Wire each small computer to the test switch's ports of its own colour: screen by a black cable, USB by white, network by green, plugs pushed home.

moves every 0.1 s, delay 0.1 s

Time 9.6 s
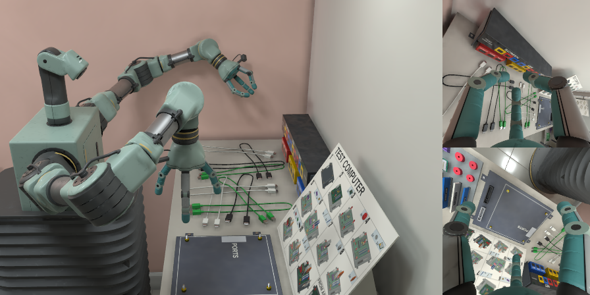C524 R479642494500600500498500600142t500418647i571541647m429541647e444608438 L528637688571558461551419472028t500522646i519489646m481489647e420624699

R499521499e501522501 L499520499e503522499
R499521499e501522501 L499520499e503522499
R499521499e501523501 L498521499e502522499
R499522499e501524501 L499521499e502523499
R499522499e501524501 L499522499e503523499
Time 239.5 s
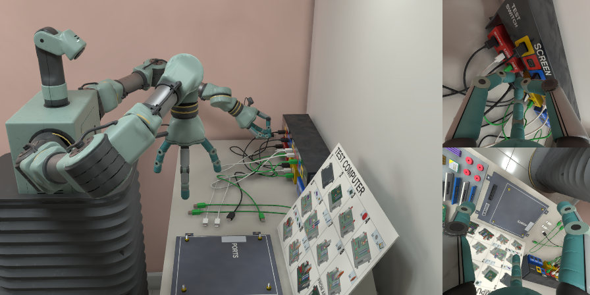C524 R480627494500600500498500600142t500418647i571541647m429541647e444593438 L546674671578563505563422503006t500505640i514497644m486497644e436619693

L519502499500501495500
L514502499t500496497
L507500499500500498500i471506481
hold
Lt500490495i473510483m527510483
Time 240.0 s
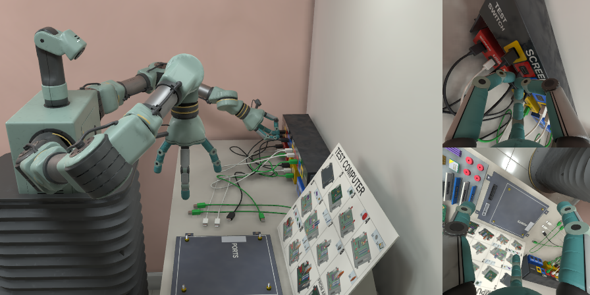C524 R480627494500600500498500600142t500418647i571541647m429541647e444593438 L553675671581559503559419502007t500505640i514497644m486497644e440622690

L499498500
hold
Lt500491494i473510482
L500499499
L501499499
L502499499
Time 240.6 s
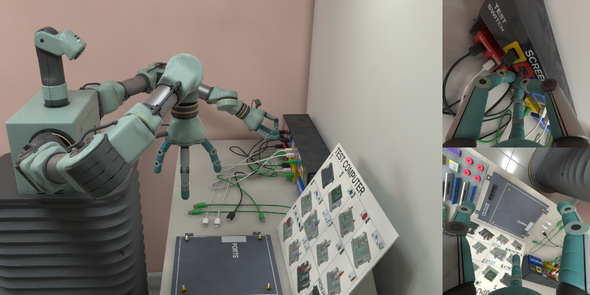C524 R480627494500600500498500600142t500418647i571541647m429541647e444593438 L554675671581558503558419502006t500504640i514498644m486498644e440623690

L503498499t500490494i472510482m528510482
L503498499
L504498499
L504499499i471510481
L504499499m529511481
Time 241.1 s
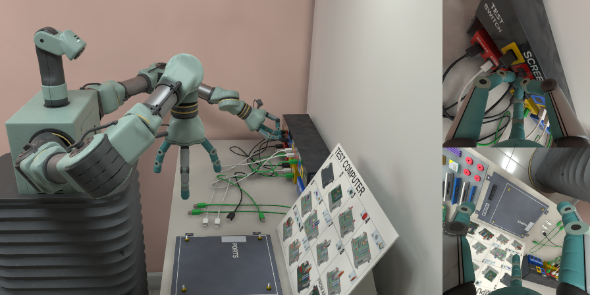C524 R480627494500600500498500600142t500418647i571541647m429541647e444593438 L555675671581558503558419502006t500504641i514498644m486498644e442623689

hold
hold
Li471511481
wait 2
L504499500
L507499499e510498493
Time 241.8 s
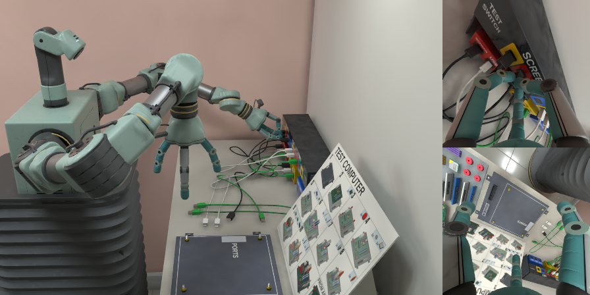C524 R479627494500600500498500600142t500418647i571541647m429541647e445593438 L556675671581558503558419502006t500504640i514498645m486497644e442623689

L509499499e511497492
L510499499
L512500499
L513500499
hold
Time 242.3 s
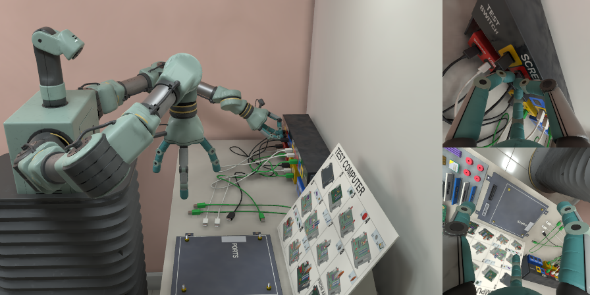C524 R479627494500600500498500600142t500418647i571541647m429541647e445593438 L557675671581559503559419502005t500503640i514497645m486496644e444622687

Lt500491494
hold
hold
L503500500t500493496i474511483m526511483
L497500500t500502501i485505492m515505492
L497500500t500513505i499497500m502497500
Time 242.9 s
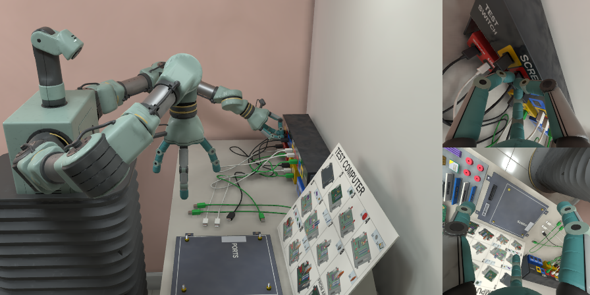C524 R479627494500600500498500600142t500418647i571541647m429541647e445593438 L557675671581559503559419502005t500503640i514497645m486496645e445622687

L496500499t500516506i504494502m496494502
L493499499t500516506i504493502m496493502
L487500499t500507502i503493502m496493502
L482501500i502493501m497493501
L480501500500501500500i501493501m497494502
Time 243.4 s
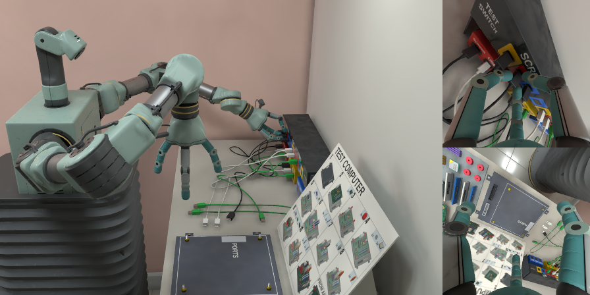C524 R480627494500600500498500600142t500418647i571541647m429541647e444593438 L557675671581558503558419502022t500520647i518494646m484493646e443622689

L481500500t500499500i501495500
L485499499m500501500
L490498499i500501500m501503499
Li499503500
hold
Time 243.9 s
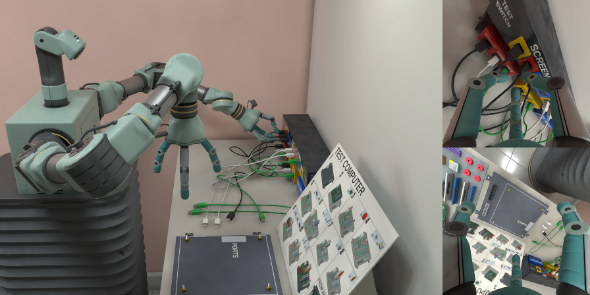C524 R479627494500600500498500600142t500418647i571541647m429541647e444593438 L549676671581558502558419501027t500520647i519487647m481488647e437623693

Lt500496500i497503500m504503500
Lt500495500i496503500m505503500
Lt500495500i495503500
Lt500495500i495503500m505503500
Lt500495500i495503500m505503500
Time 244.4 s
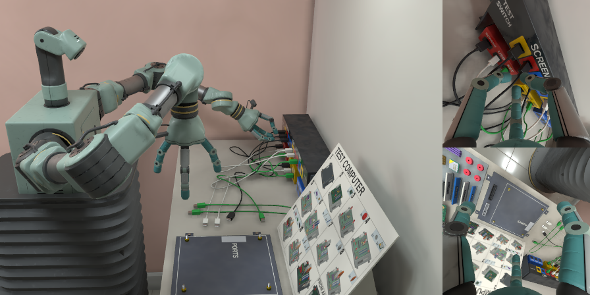C524 R480627494500600500498500600142t500418647i571541647m429541647e444593438 L549676671581558502558419501017t500515647i515491647m486492647e436623693

L499499499t500495500i495503500m505503500
Lt500495500i495503500m505503500
Lt500495500i495503500m505503500
Lt500495500i494504499m506503499
L501498500t500495500i494504499m506504499
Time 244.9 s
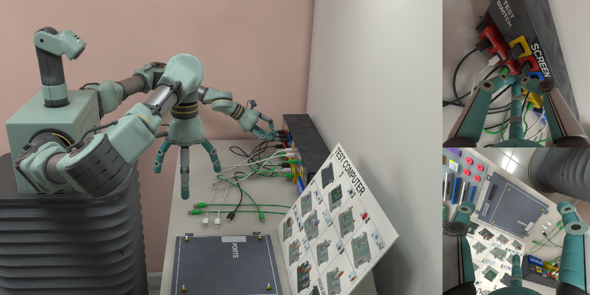C524 R480627494500600500498500600142t500418647i571541647m429541647e444593438 L549676671581558502558419502002t500508647i509495648m491495648e436623693

L504498500t500494499i493505498m507504498
L506498500t500494499i496503498m506504498
L507498499t500489494i484510490m516510490
L508498499t500481488i473517480m527517480
L509498498t500475482i466522470m534522470
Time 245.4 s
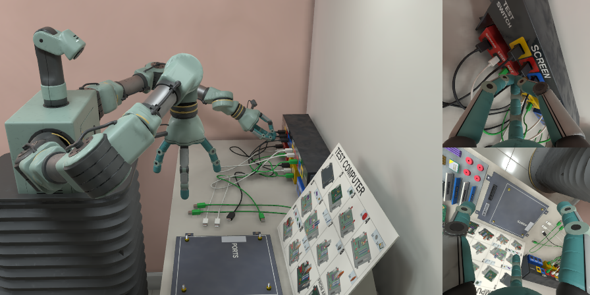C524 R479627494500600500498500600142t500418647i571541647m429541647e445593438 L549676671581559503559419502000t500502647i507494649m493494649e437623692

L509497499
L510497499
L511497499t500478484
L512497499e510497493
L512497499500501499500i468525470
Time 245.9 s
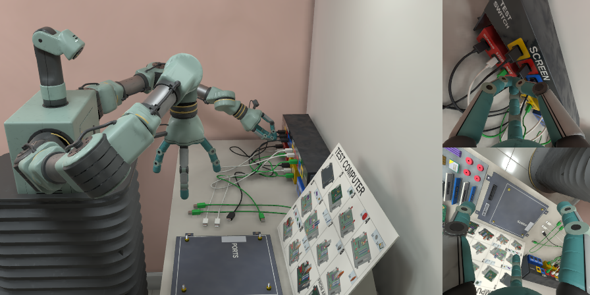C524 R479627494500600500498500600142t500418647i571541647m429541647e445593438 L551676671581559503559419502000t500498645i505491649m495491649e439623691

L513497499
hold
Lt500482487
Lm532526469
hold
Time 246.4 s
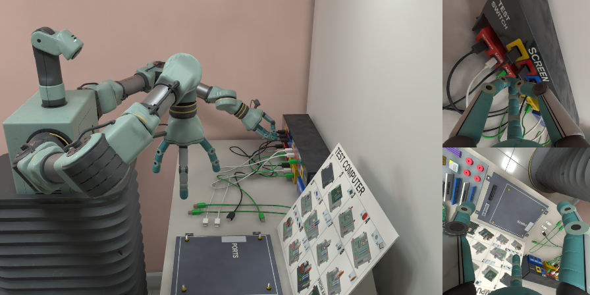C524 R479627494500600500498500600142t500418647i571541647m429541647e445593438 L552676671580560502560420502002t500496643i505490649m495490649e441622690

hold
L505498499
L500498499t500483488i469525471m531525470
L499499499t500490492i475521478m525521478
L498498499t500501499i488511491m512511491
Lt500517503i506501497m494501497
L501497498500500499500t500517503i510499498m490499498
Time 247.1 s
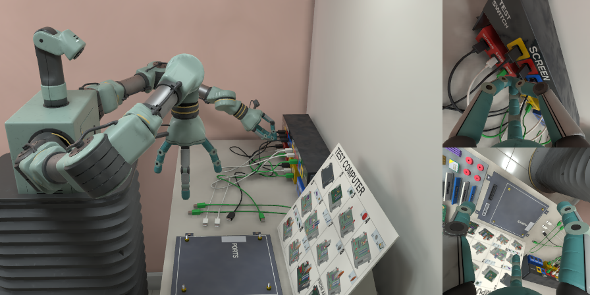C524 R480627494500600500498500600142t500418647i571541647m429541647e445593438 L551676671580559502559420501000t500498643i506491649m495491649e439622691

Lt500521504i511499498m489499498
Li507499500m490500499
Lt500504500i502500500m497500500
L497497500t500498500m500500501
L493491500m502500501
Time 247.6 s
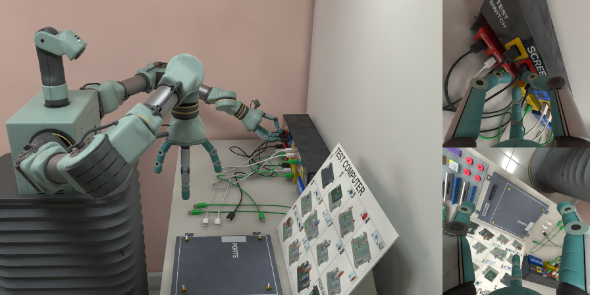C524 R480627494500600500498500600142t500418647i571541647m429541647e444593438 L552676671581559502559419501022t500521647i516491646m483491645e439622691

L489483499t500504500i505497500m496497500
L483478495500502502500m496497500
L477476490500506504500
L468476481501511507500i502499501
L461475473501516509500e480480508
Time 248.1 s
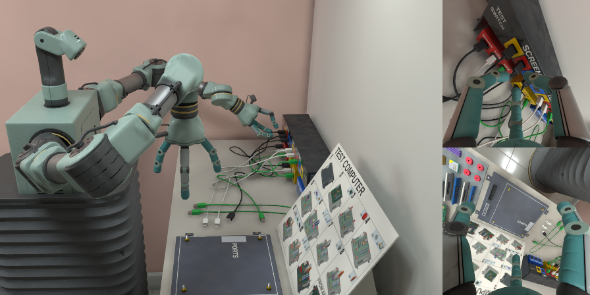C524 R480627494500600500498500600142t500418647i571541647m429541647e444593438 L547670670580560500560420500029t500523647i520488646m480489646e434619694

L459477463501521510500e483481506
L463480456501526508500e489485503
L470484448501531506500
L476487444501534503500
L480488441501536502500
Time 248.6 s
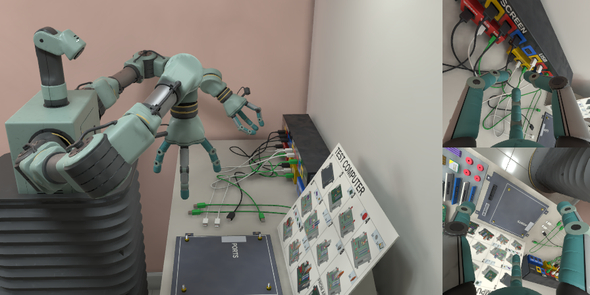C524 R479627494500600500498500600142t500418647i571541647m429541647e444593438 L531661654569569478566428478031t500523647i521488647m480488646e427612697

L482489439501537501500
L482489438501537501500
L482490438500537501500
L484490439500537501500
L486492441498537500500
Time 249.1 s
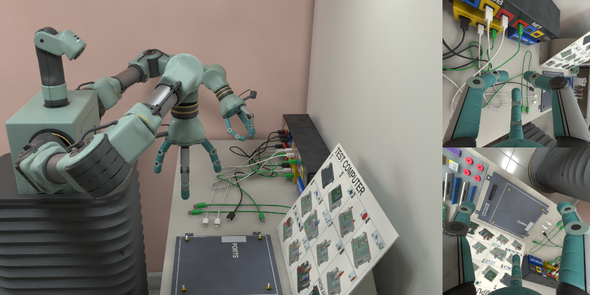C524 R480627494500600500498500600142t500418647i571541647m429541647e445593438 L522657627546571447546430446031t500523647i521488647m480488646e434611693

L488494443496537500500e540504473
L490496446494537499500e541506470
L492497448493538499500
L492498449492537499500
L493499451492536500500
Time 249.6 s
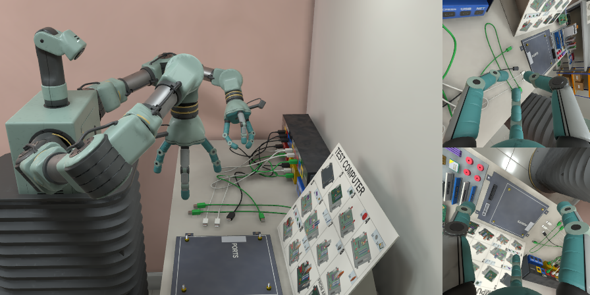C524 R480627494500600500498500600142t500418647i571541647m429541647e444593438 L517655602510568427512427433031t500523647i521488647m480488646e450612682

L493499454492533500500
L494499461494528499500
L494498468495522499500
L496498478497516499500
L497498486498510500500
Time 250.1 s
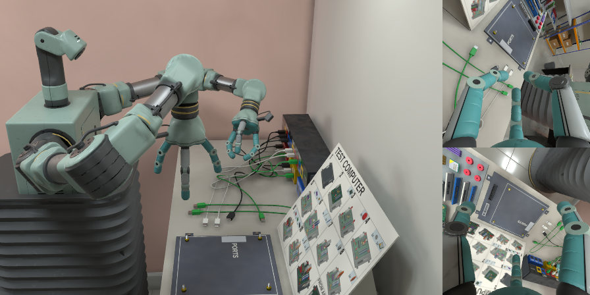C524 R480627494500600500498500600142t500418647i571541647m429541647e444593438 L513655583475560424482420443031t500523647i521488647m480488646e467617663

L498499494499505500500
L498499498
hold
hold
R499500501 L499500501
R499505500e501505501 L499505501e502506497
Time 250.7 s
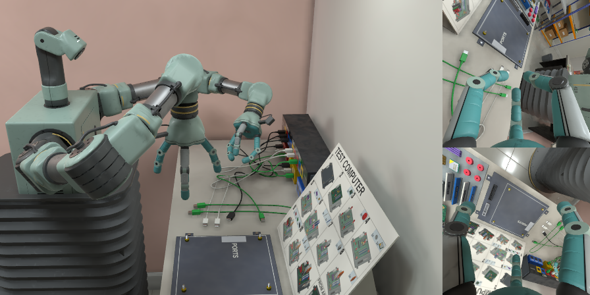C524 R480627494500600500498500600142t500418647i571541647m429541647e444593438 L512654579468559426477419446031t500523647i521488647m480488646e470617658

R499512500e501513501 L499512501e502513497
R498521500e501521501 L498521500e502522497
R499527501e502527501 L498527500e502527497
R499529501e502529501 L498529500e502530497
R499529501e502529501 L499529501e502530497
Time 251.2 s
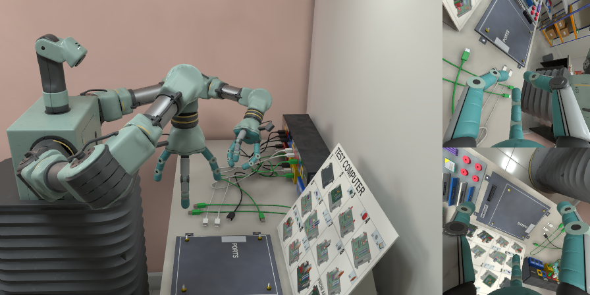C524 R480634494500600500498500600142t500418647i571541647m429541647e444599438 L512661579468559426477419446031t500523647i521488647m480488646e470623658

R498526501e502528501 L499526501e502529497
R498524500e502526501 L499524500e502527497
R499522500e502524501 L498522500e502525497
R499522500e502523501 L498522500e502524497
R499521501e502522502 L498521500e502523497
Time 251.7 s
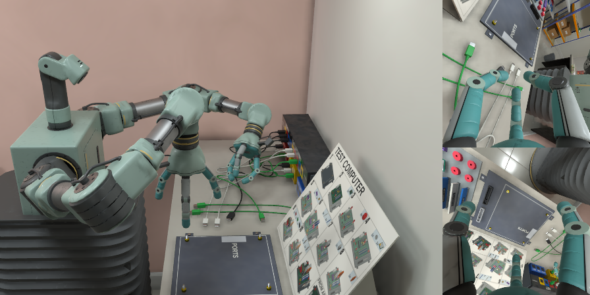C524 R479646494500600500498500600142t500418647i571541647m429541647e444611438 L513673579468559426477419446031t500523647i521488647m480488646e470635658

R499522501e502524502 L499522501e502524497
R499523501e502525502 L499523500e502526497
R499523501e502526502 L499523500e502527497
R499522500e501525502 L498522500e502526497
R499519500e500522503 L498519501e501524497
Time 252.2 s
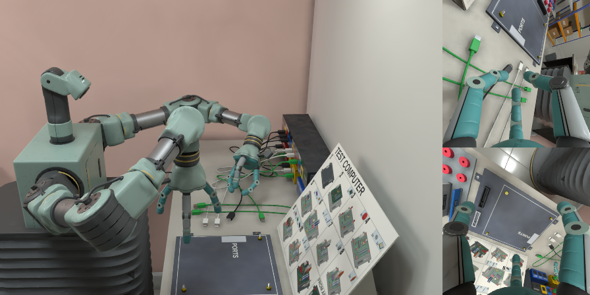C524 R480657494500600500498500600142t500418647i571541647m429541647e445621438 L513684579468559426477419446031t500523647i521488647m480488646e470646658

R498512500e501516502 L498512501e501517497
R498505501e501507502
Re502502501
hold
hold
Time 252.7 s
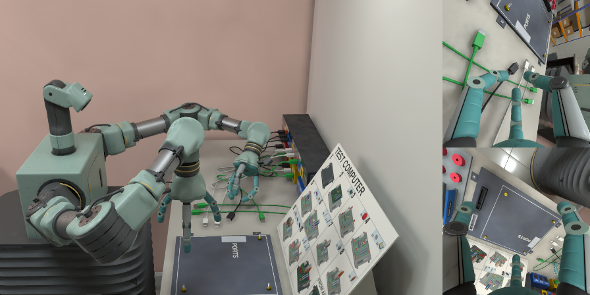C524 R479662494500600500498500600142t500418647i571541647m429541647e444627438 L512689579468559426477419446031t500523647i521488647m480488646e470652658

L499500500
hold
L497501496
L494505489
L491509481
L488513475
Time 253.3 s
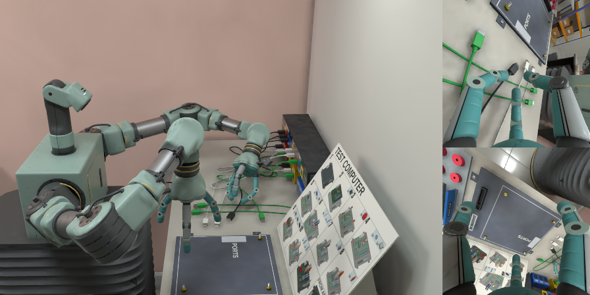C524 R479662494500600500498500600142t500418647i571541647m429541647e444627438 L512690578468559426477419446031t500523647i521488647m480488646e470652658

L488514476
L490514482
L494513490
L497513495
L498511498t500498500i497502499m502501500
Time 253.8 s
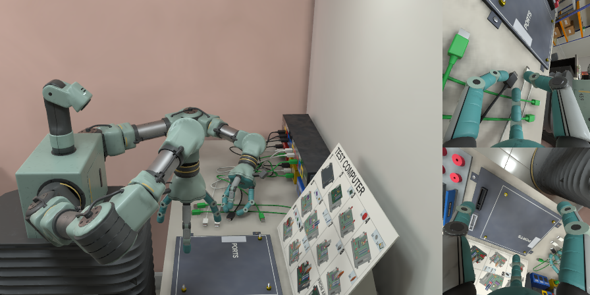C524 R479662494500600500498500600142t500418647i571541647m429541647e444627438 L508696569468559426477419446031t500523647i521488647m480488646e471656656

L499507500t500491496i488507494m511507495
L499505500t500483492i478511488m521511488
Lt500478488i473514482m527513482
L499501500t500486493i477511486m524509486
Lt500495499i480506490m521505490
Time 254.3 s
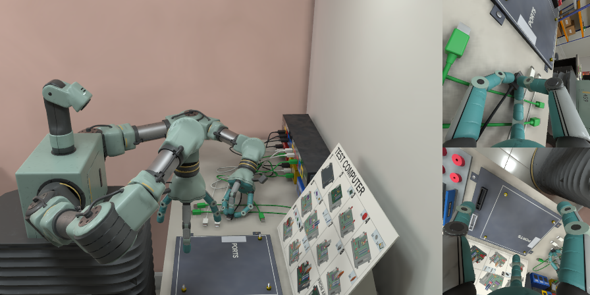C524 R479662494500600500498500600142t500418647i571541647m429541647e444627438 L508699569468559426477419446008t500507639i514497643m485498642e471658656

Lt500495498i479507488m522505489
Lt500491495i475509484m526508485
L499498500t500490494i473510483m527508483
L499495500
L499491500
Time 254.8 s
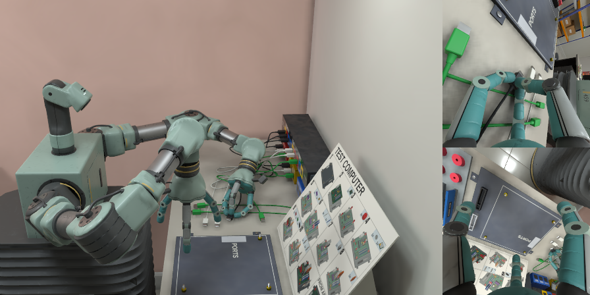C524 R479662494500600500498500600142t500418647i571541647m429541647e444627438 L508699569468559426477419446007t500506640i514497643m485499643e471658656

L498486500
L498483500
L499480501
L499481501
hold
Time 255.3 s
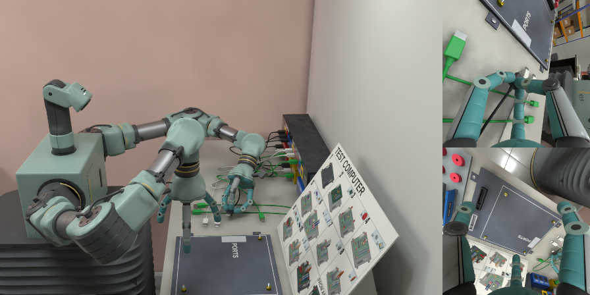C524 R479662494500600500498500600142t500418647i571541647m429541647e444627438 L508694569468559426477419446007t500506640i514497644m485499643e471655656

hold
hold
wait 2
L500497503502495499500
L502496507504489499500e492489512
L504493513508480499500e486482521
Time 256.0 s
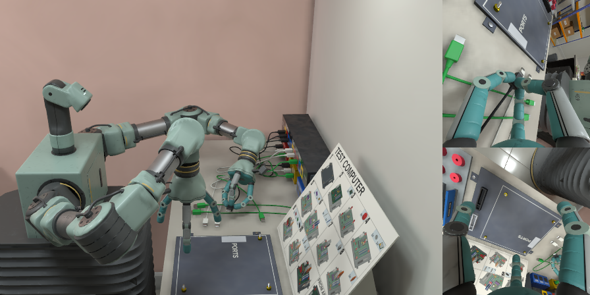C524 R479662494500600500498500600142t500418647i571541647m429541647e444627438 L508691569469559426477419445007t500506640i514497644m485499643e471654656

L506492518511473499500e482475524
L507491521514469499500
L509491522515467499500
L511492523514466499500
L513493523511465499500
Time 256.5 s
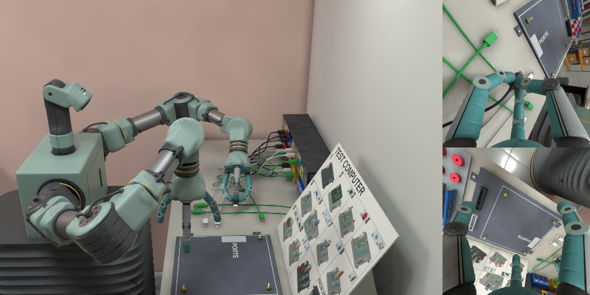C524 R479662494500600500498500600142t500418647i571541647m429541647e444627438 L512689576497572430500430428007t500506640i514497644m485499643e463642666

L514495524507464500500
L515496524503463500500
L516497524501462500500
L517498524500462500500
L518499523500462501500t500490494
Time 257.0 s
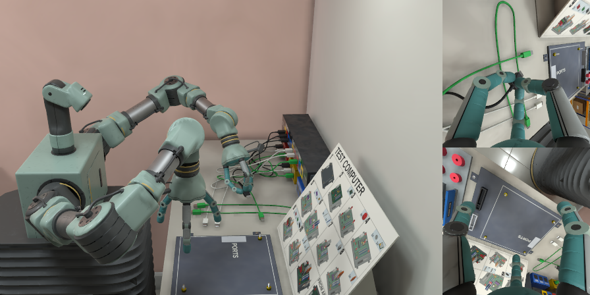C524 R479662494500600500498500600142t500418647i571541647m429541647e444627438 L519688586528578445535438430007t500506640i514497644m485499643e455629670

L519500522500462501500e500482489
L521500521499462499500m527509483e505488486
L525501520499463497500
L532503520498464491500
L537505518497467487500
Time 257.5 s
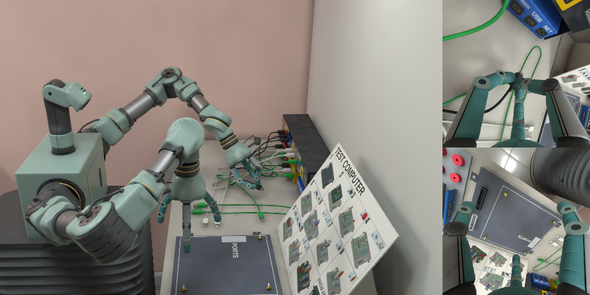C524 R479662494500600500498500600142t500418647i571541647m429541647e444627438 L530688597556578471569437463007t500505640i514497644m485499644e454621666

L538506514497470484500
L536505510497474484500
L531505506497480486500
L525507505498486490500
L522510504499493493500
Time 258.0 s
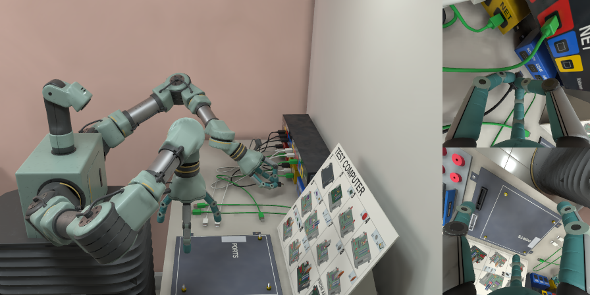C524 R480662494500600500498500600142t500418647i571541647m429541647e444627438 L546691603577564497564423496007t500506640i514497644m485499644e462626658

L520511502500497495500e512516490
L516510501500499496500e510514492
L511507501500500497500e507510494
L505504501
hold
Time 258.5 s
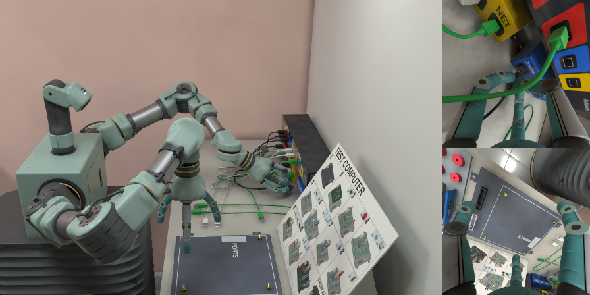C524 R479662494500600500498500600142t500418647i571541647m429541647e444627438 L554695604581558502558419501007t500505640i514497644m485499644e467632654

L500499500500500499500
hold
hold
hold
L500499501
L502499501
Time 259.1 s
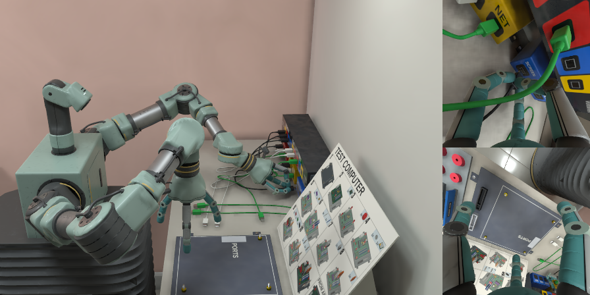C524 R479662494500600500498500600142t500418647i571541647m429541647e444627438 L556696604582557502557418500007t500505640i514497644m485499644e467633654

L503499501
L503498500
L503498500m528508482
L504498501
L504499501
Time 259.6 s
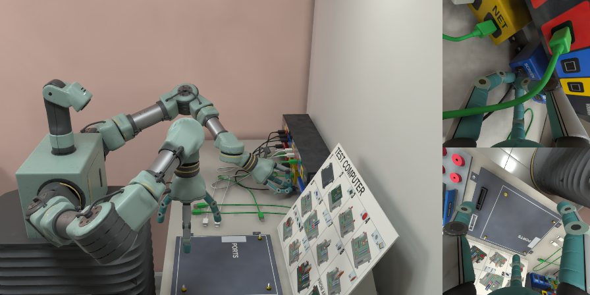C524 R479662494500600500498500600142t500418647i571541647m429541647e444627438 L557696604582557502557418500007t500505640i514497644m485499644e468633654

hold
L503499501
hold
Lt500491495
Lm528509482
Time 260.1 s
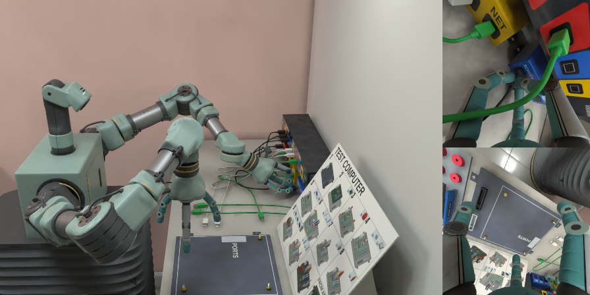C524 R479662494500600500498500600142t500418647i571541647m429541647e444627438 L558695605582557502557418500006t500505640i514497644m485498644e468633653

hold
L499499501
L496500501
L495500501t500491494
Li473510482
L498499501
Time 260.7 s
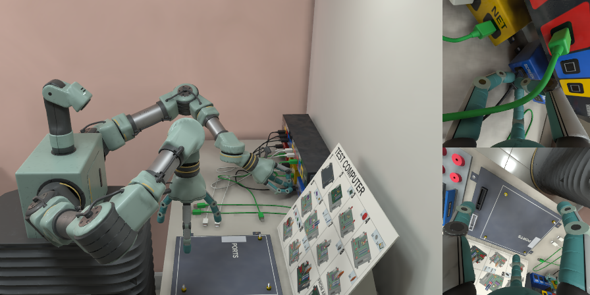C524 R480662494500600500498500600142t500418647i571541647m429541647e444627438 L557696605582557502557418500007t500505641i514497644m485498644e468633654

L500499501
L502499501
L502499501
L502499501
L502499501
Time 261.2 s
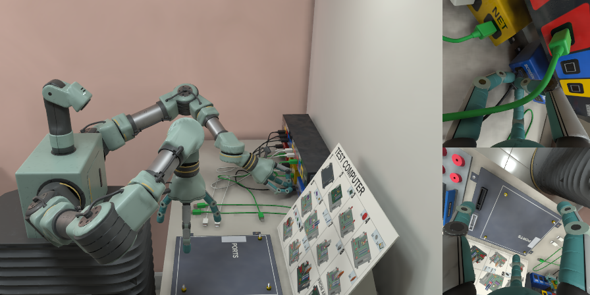C524 R479662494500600500498500600142t500418647i571541647m429541647e444627438 L557696605582557502557418500006t500505640i514497644m485498644e468634654

L503499501
L503500501
L503500501m528510482
hold
hold
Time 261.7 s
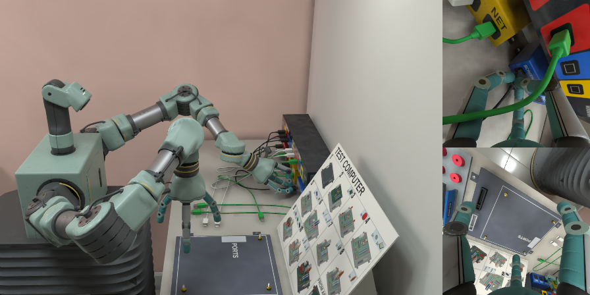C524 R479662494500600500498500600142t500418647i571541647m429541647e444627438 L558695605582557501557418500006t500505640i514497644m485498644e468634654

L505499501
L507499501
L509499502
L510500502
L512500502t500492495i473511482m528510481
L513500502m527510482
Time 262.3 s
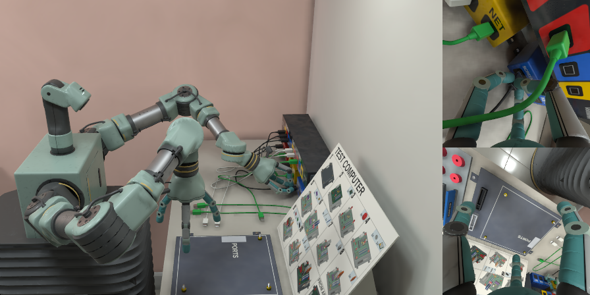C524 R479662494500600500498500600142t500418647i571541647m429541647e444627438 L559695605582557501557418500006t500504639i514496644m485498644e468634653

hold
Lt500492495i473512482m528510482
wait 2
L502500502t500494497i475511485m525510485
L497500501t500503502i486504494m514504494e499498500
L497500501t500514506i500496501m500496501
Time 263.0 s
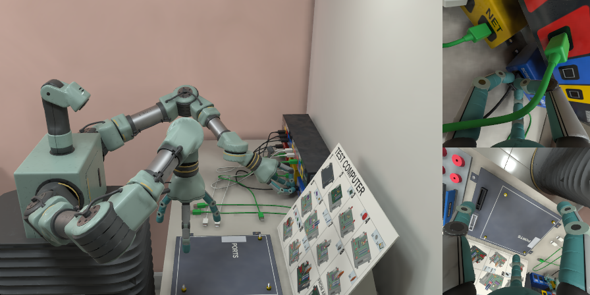C524 R479662494500600500498500600142t500418647i571541647m429541647e445627438 L560695605582557501557418500006t500504640i514496644m485497644e469635653

L498499501t500517506i505493502m495493502
L497495501t500516505i506492502m494492502
L493491501i506491502m494491502
L487484500t500507501i504496501m497494501
L479482499t500502501i500499500m500498500
